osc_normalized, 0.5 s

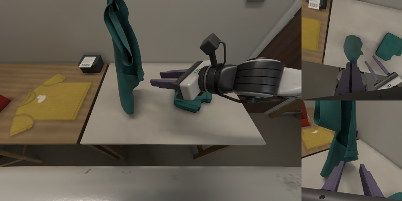R 436 -30 1020, 57 63 -52, 74 -67 0, 45. L 464 89 1247, 0 0 -100, 34 -94 0, 3. Base. Head 0 54. Camera 143 0 1291, 58 0 -81, 0 -100 0

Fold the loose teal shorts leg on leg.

[0.028, 0.232, 0.011, -0.016, 0.012, -0.240, 0.35, 0.000, -0.045, 0.002, 0.000, 0.005, 0.213, 0.99, 0.000, 0.000, 0.000, 0.000, 0.000]
